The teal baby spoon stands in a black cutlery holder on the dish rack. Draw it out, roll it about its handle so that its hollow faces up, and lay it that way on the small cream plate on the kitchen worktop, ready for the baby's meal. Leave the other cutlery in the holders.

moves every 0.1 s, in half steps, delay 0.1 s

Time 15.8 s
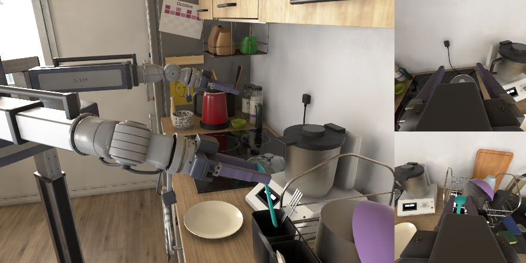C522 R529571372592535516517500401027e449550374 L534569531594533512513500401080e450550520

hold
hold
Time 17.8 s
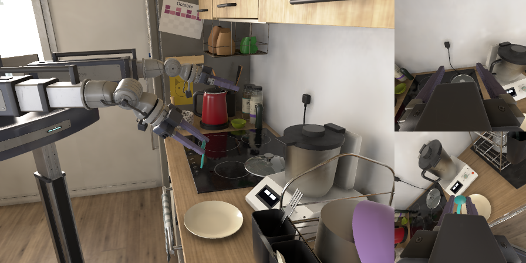C522 R501588440572568514463555425027e431545431 L534567531593534512513500401080e450545520

R477512536537536516500
R490504513556556515500
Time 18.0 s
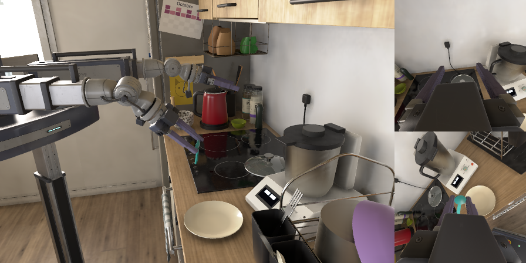C522 R497590446569571514454558433027e429545437 L534567531593534512513500401080e450545520

R498500499570572514500
R499498497576580514500
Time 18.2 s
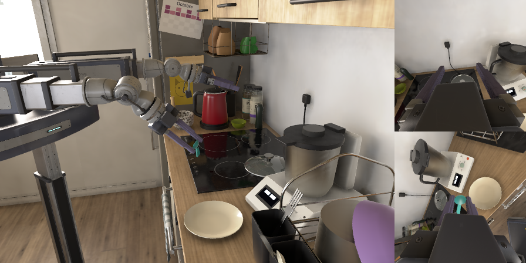C522 R497590447568572514438567459027e429545438 L534567531593534512513500401080e450545520

R499498497578582515500
R498498499580582516500
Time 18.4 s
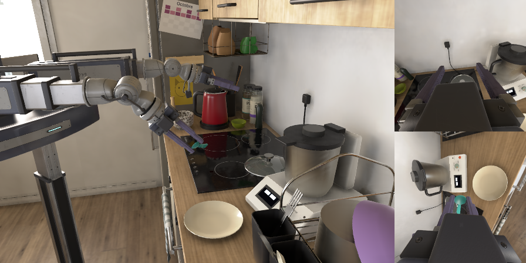C522 R497590447569572514428569497027e429545438 L534567531593534512513500401080e450545520

R501498498580582514500
R501498498580582516500
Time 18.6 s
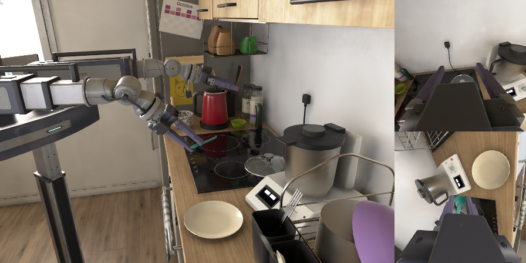C522 R497590447568572514429561536027e429545438 L534567531593534512513500401080e450545520

R499498497580584516500
R498498499578582515500
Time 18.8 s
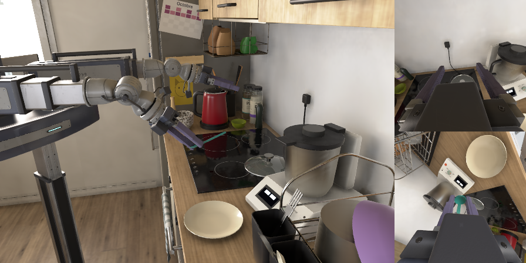C522 R497590447568572514442542570027e429545438 L534567531593534512513500401080e450545520

R498498499566568513500
R498498499550552509500
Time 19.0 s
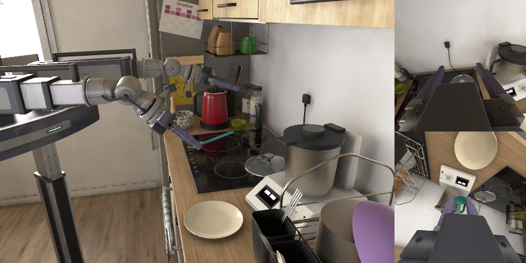C522 R497590447568572514463517591027e429545438 L534567531593534512513500401080e450545520

R499498497528530505500
hold
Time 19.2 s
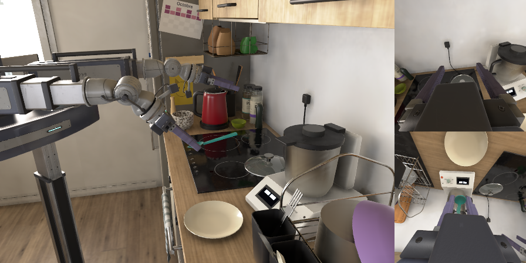C522 R497590447569571514479502598027e429545438 L534567531593534512513500401080e450545520

hold
hold
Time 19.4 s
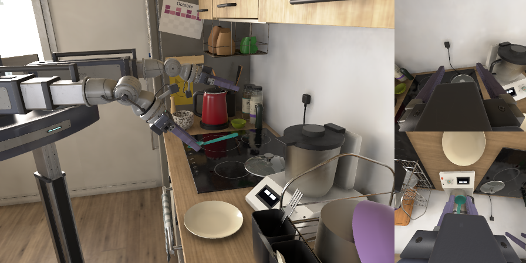C522 R497590447569571514480500598027e429545438 L534567531593534512513500401080e450545520

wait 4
R499500497 L499500497
R499508497e501510498 L499506497e501510498
R499518497e501520498 L499516497e501520498
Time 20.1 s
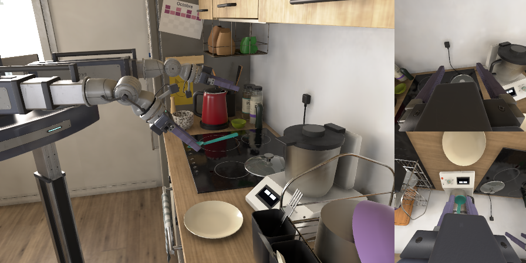C522 R497590447569571514480500598027e429546438 L534567531593534512513500401080e450546520

R500528500e500530500 L500526500e500530500
R500536500e502538501 L500536500e500538500
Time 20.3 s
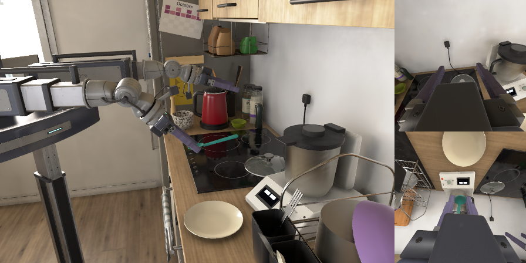C522 R497592446569571514480500598027e429547438 L534569531593534512513500401080e450547520

R500546500e503544499 L498546499e503544499
R499554497e504546500 L499554497e503546499
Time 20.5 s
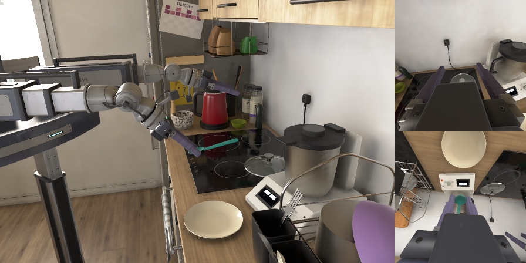C522 R497596447569571514480500598027e429551438 L534572531593534512513500401080e451551520

R499560497e508548501 L499558497e503548499
R499558497e506546500 L499554497e503546499
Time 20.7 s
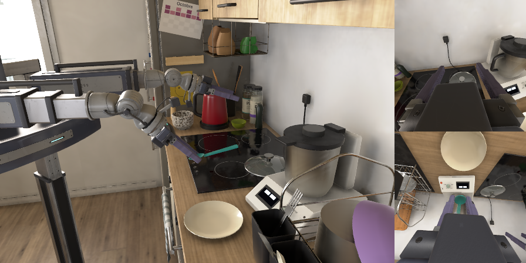C522 R497601447568572514480500598027e429556438 L534578531593535512513500401080e451556520

R498552499e502546501 L498550499e500546500
R498552499e500546500 L498550499e500546500
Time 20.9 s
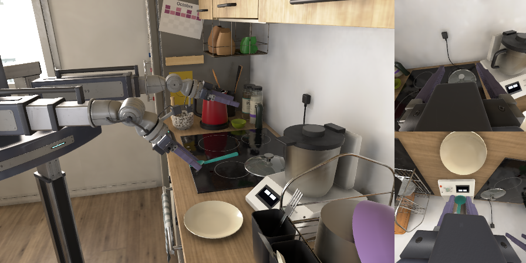C522 R497607446567573513480500598027e430561438 L534584531593536512513500401080e451561520

R498552499e502546501 L498550499e501546498
R499552497501500496500e503546499 L499550497e501546498
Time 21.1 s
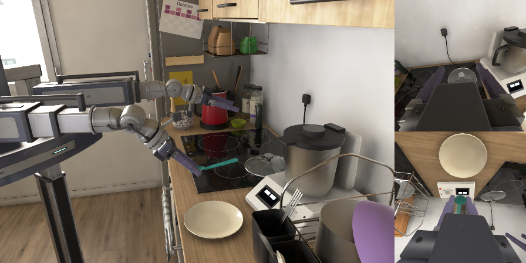C522 R497612447567573513480500598027e429566439 L534589531593536512513500401080e451566520

R499552497e501546498 L499548497e501546498
R499550497e502546501 L499548497e501546498
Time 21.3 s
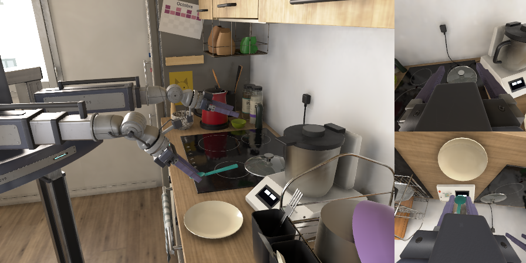C522 R497617447567573513480500598027e429571438 L534594531593536512513500401080e451571520

R498550499e500546500 L500550500e500546500
R498554499e502548501 L500552500e502548501
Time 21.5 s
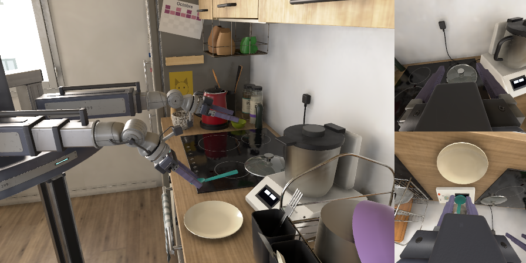C522 R497622446567573514480500598027e430576438 L534598531593536512513500401080e451576520

R500554500e502548501 L498552499e500548500
R501552498e502546501 L499548497e501546498
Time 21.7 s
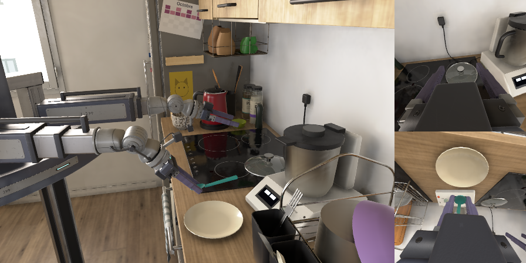C522 R497627446567573514480500598027e429581438 L534604531593536512513500401080e451581520

R499550497e500546500 L499548497e501546498
R498550499e500546500 L499548497e501546498
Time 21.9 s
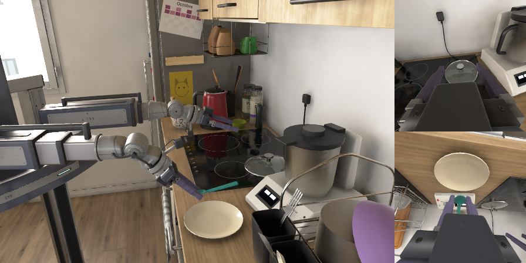C522 R497632447567573514480500598027e430586438 L534609531593536512513500401080e451586520

R498552499e502546501 L498550499e500546500
R498552499e502546501 L498550499e500546500
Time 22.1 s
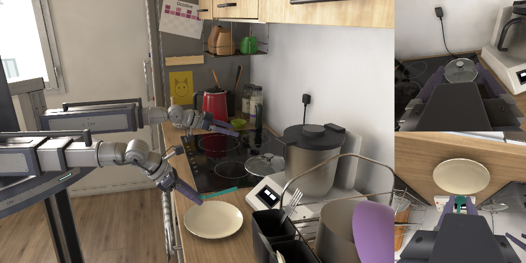C522 R497636446567573514480500598027e429591438 L534613531593536512513500401080e451591520

R499552497e502546501 L500550500e502546501
R501550498e500546500 L501548498e501546498
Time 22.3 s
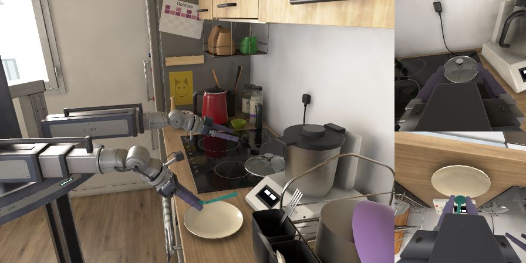C522 R497642447567573514480500598027e429596438 L534619531593536512513500401080e451596520

R501542498e496546499 L499540497e498546499
R498534499e494542500 L498532499e496542499
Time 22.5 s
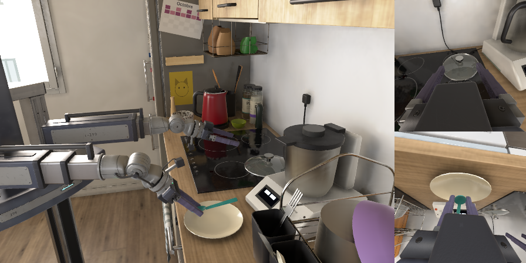C522 R497647446567573514480500598027e430601438 L534623531593536512513500401080e451601520

R498520499e496526500 L498520499e498526499
Re500510500
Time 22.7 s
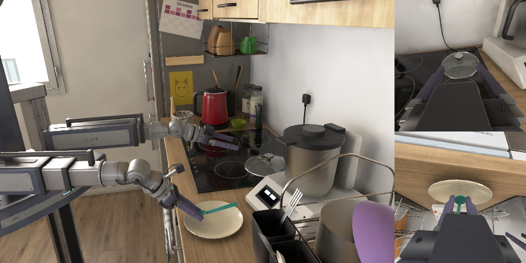C522 R497651446568572514480500598027e429606438 L534627531593534512513500401080e451606520

hold
R498498499
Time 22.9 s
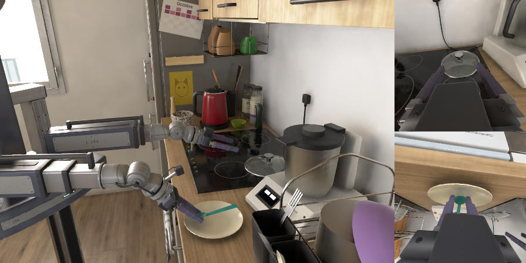C522 R497652447569571514480500598027e429607438 L534628531593534512513500401080e451607520

hold
hold
R499506497500500504500
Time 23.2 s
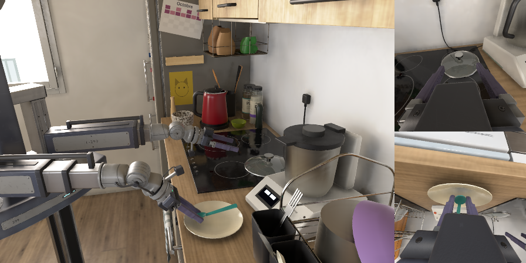C522 R497652447568572514480500598027e429607438 L534628531593534512513500401080e451607520

R499514497498500510500
R498518499498500512500
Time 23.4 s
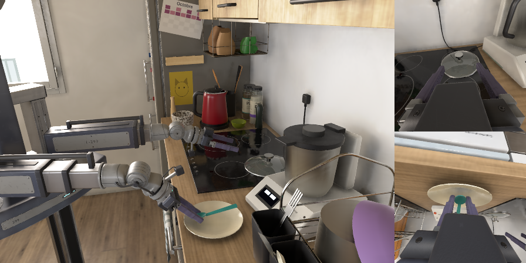C522 R497652447568572514480500598027e429607438 L534628531593534512513500401080e451607520

R498516499498500512500
R498512499499500508500
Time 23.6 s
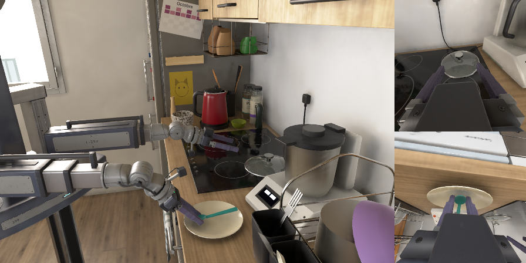C522 R497654446565575513480500598027e431607439 L534628531593534512513500401080e451607520

R498508499498500506517
hold
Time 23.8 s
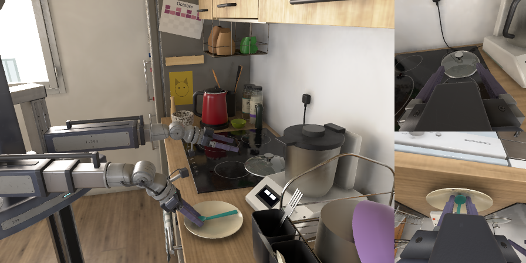C522 R497655447562578513480500598027e433607439 L534628531593534512513500401080e451607520

R499500497500500500500
hold
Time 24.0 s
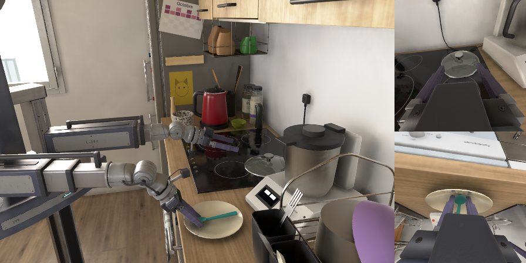C522 R496656447561579512480500598027e433607439 L534628531593534512513500401080e451607520

hold
hold
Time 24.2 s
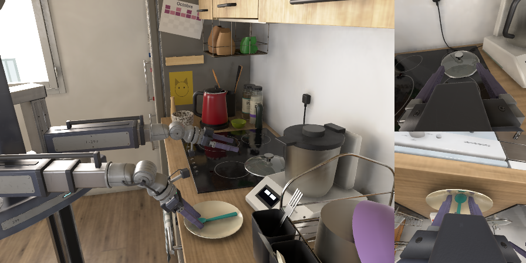C522 R496656446561578512480500598044e433607439 L534628531593534512513500401080e451607520

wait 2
R498496499 L498494499
R498484499e500486500 L498484499e500486500
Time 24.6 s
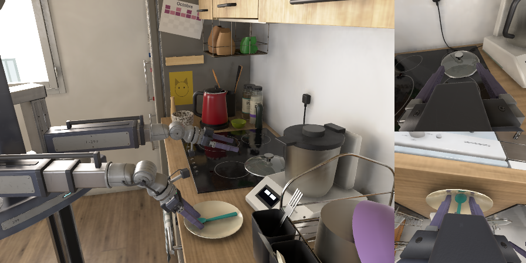C522 R497656446561578512480500598044e433607439 L534628531593534512513500401080e451607520

R500468500e500470500 L499468497e501470498
R500452500e500456500 L501450498e501456498
